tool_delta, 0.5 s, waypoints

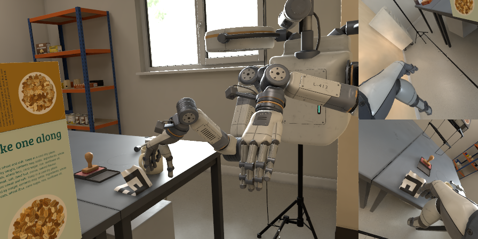R -83 320 920, -3 100 5, -80 -5 60, 70, tips 15 5 125, 21 90 125, 4 90 126, -12 90 122, -28 92 108. L 150 245 641, 0 100 0, 54 0 84, 96, tips 15 12 123, 21 -106 124, 4 -106 125, -13 -107 122, -28 -104 102. Camera 1136, -1 17 98, 100 7 0

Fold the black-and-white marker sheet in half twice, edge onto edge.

R509527495473502492519t500490500i500508500m500509500r500509500l500507497
